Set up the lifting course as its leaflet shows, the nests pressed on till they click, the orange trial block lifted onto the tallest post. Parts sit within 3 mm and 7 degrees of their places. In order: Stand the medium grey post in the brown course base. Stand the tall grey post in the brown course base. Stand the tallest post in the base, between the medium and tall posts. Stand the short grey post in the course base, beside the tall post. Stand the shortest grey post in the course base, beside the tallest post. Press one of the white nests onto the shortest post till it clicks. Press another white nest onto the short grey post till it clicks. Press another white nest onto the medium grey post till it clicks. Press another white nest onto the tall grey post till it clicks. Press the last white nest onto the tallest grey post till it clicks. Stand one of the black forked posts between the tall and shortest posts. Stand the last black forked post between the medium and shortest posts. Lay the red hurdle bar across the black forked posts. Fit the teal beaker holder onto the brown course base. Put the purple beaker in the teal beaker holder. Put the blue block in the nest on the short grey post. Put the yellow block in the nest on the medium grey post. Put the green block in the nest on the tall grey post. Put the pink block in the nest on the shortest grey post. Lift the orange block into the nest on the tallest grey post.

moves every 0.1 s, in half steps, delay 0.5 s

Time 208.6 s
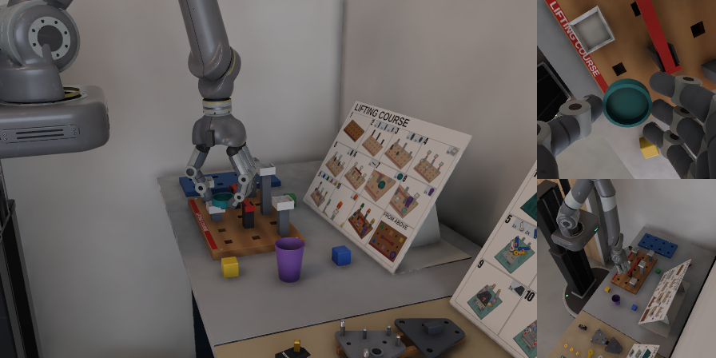C519 R472592496502600500598498480048t500464676i530531678m500536678r470531678e437428507

R500498502
hold
R500500500
R498508498500500502500t500503500
R496516498
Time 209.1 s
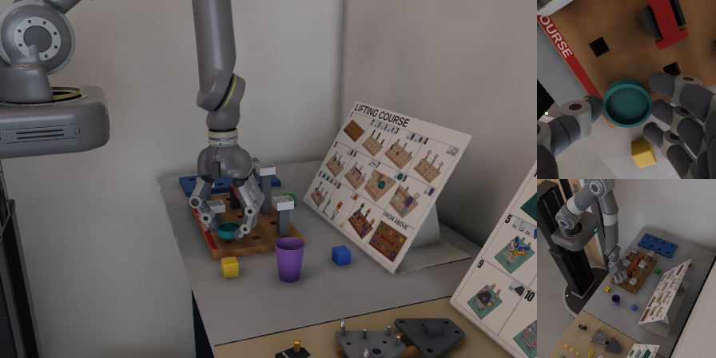C519 R475604488502600500598498480048t500464676i530531678m500536678r470530678e456438500

R498518498500500502500
R500516498t500502499i500501500m500496499e511516509
R500514500m500496500r500501500e508516519
R500514502e506516521
R500508500e505510513
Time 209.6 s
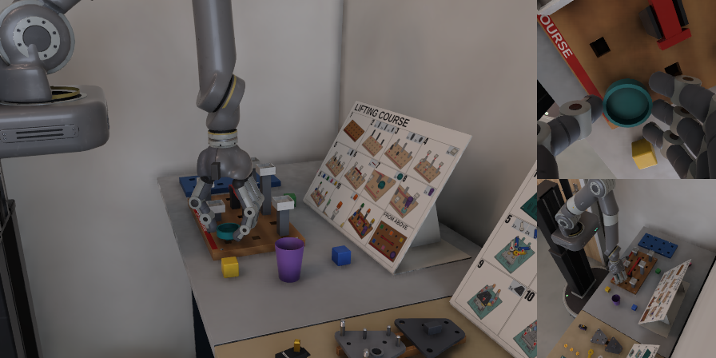C519 R474605488501600500598499480048t500464676i530531678m500536678r470530678e457438500

Rt500504500i500499500m500495499r500499500e502504504
Rt500505499i500498500m500494499
R500502500t500506499m500494499r500498500
Rt500504499m500495499
Rt500501500i500501500m500498500r500501500
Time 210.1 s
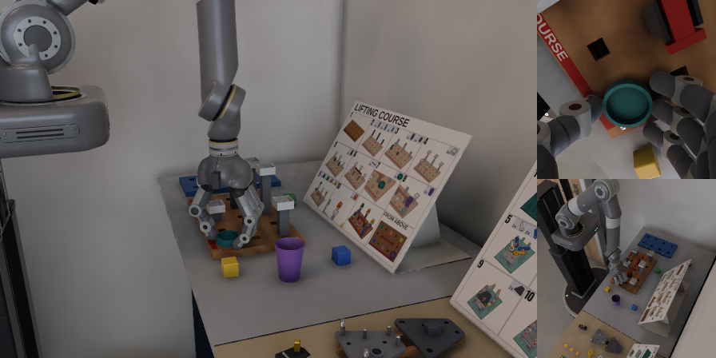C519 R474609488501600499598499480048t500464676i530531678m500536678r470531678e460443503

R500504500t500499500i500502500m500501500r500502500
R500502500t500497500i500504500m500502500r500504500
Rt500496500i500505500m500504500r500504500
Rt500495500i500505500m500505500r500505500
Rt500489500i500510500m500510500r500511500
Rt500488500m500510500
Rt500489500i500508500m500509500r500508500
R502496498t500491500i500507500m500508500r500505500
R504480496t500497500i500507500m500507500r500504500
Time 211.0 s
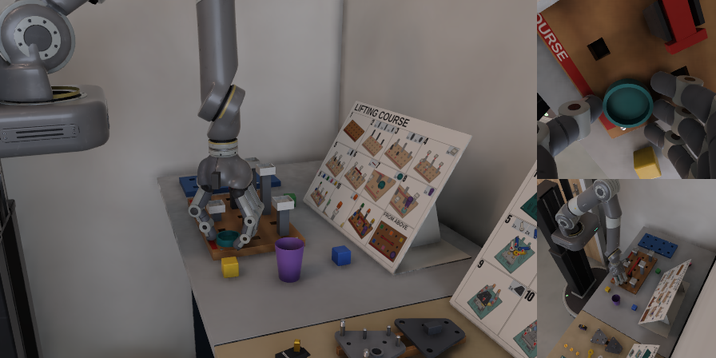C519 R474609488501600500598499480051t500463675i530533678m500537678r470532678e460443503

R509460491t500501500i500503500m500499500
R523450476m500495500
R536448466500500498500i500499500
R549450457
R560456446
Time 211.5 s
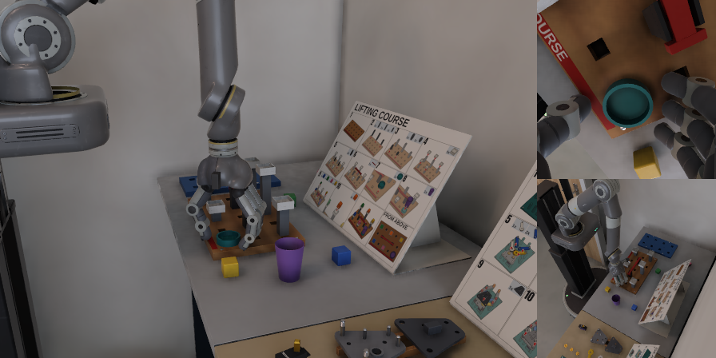C519 R474609488501600499598499480075t500450675i530544678m500549678r470544678e460443503

R567464439
R571472435498500498500e515510494
R573480436
R571490437
R558504448500500498500
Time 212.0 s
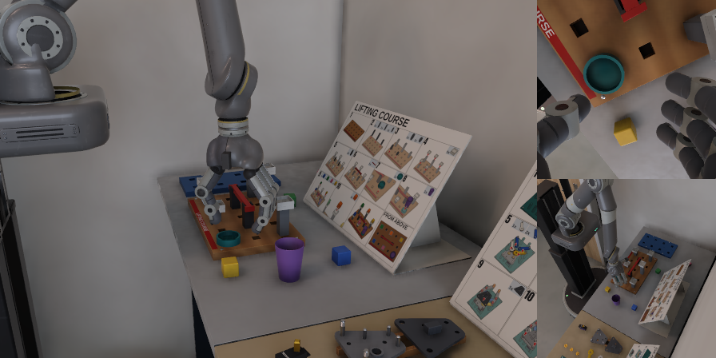C519 R482596481502600500598498480073t500451675i530547678m500547678r470546678e452434501

R540516464
R522516480
hold
hold
hold
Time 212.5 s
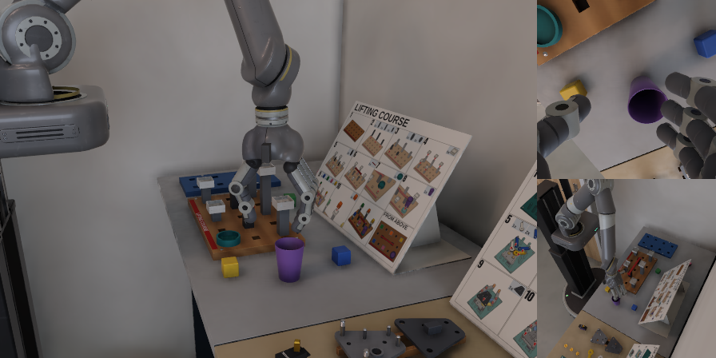C519 R501589463503600500598497480073t500451675i530547678m500547678r470546678e457437498

R500500500
R500504500
R498516500
R496530502
R498538502
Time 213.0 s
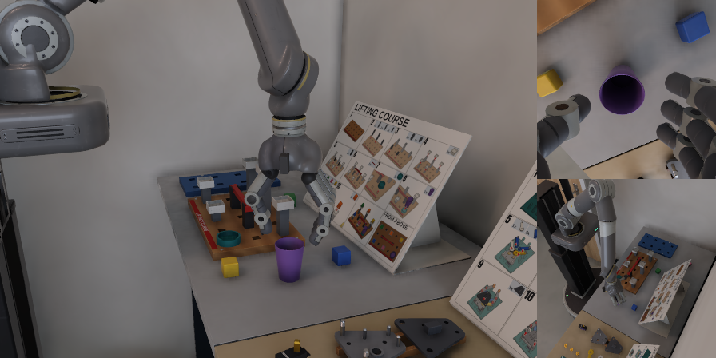C519 R507591458503600500598497480073t500451675i530547678m500547678r470546678e462441495

R498538500
R498530500
R500520500
R500510500498500498500
hold
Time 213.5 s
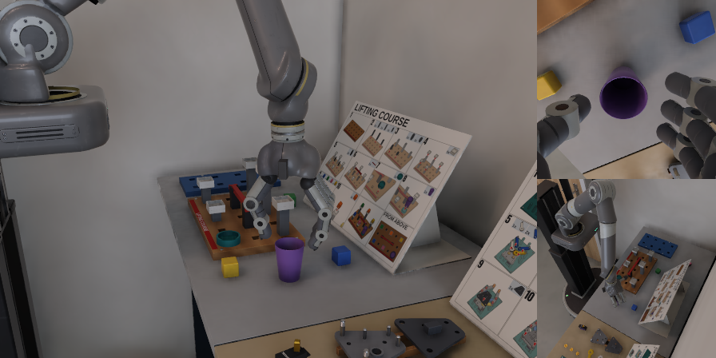C519 R507595458503600500598497480073t500451675i530547678m500547678r470546678e464443494

hold
hold
R500502498t500505500i500495500m500495500r500495500
Rt500512500i500488500m500488500r500489500
R500502500t500508500i500496500m500496500r500496500
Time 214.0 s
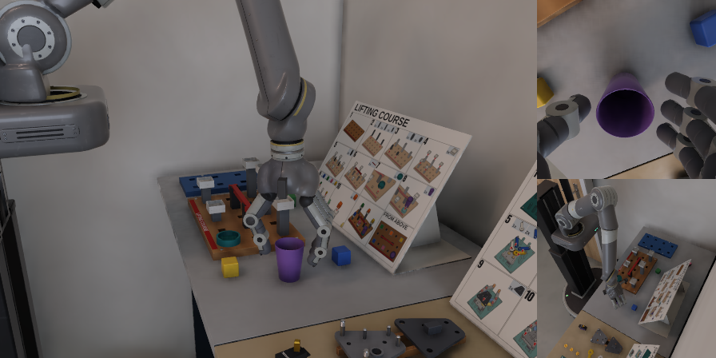C519 R507602458504600499598496480072t500451675i530547678m500547678r470546678e469447492

Rt500502500i500498500m500498500r500498500
Rt500504500i500496500m500496500r500496500
Rt500511498i500493499m500493499r500493499
Rt500503500i500497500m500497500r500497500
Rt500507499i500496499m500496499r500496499
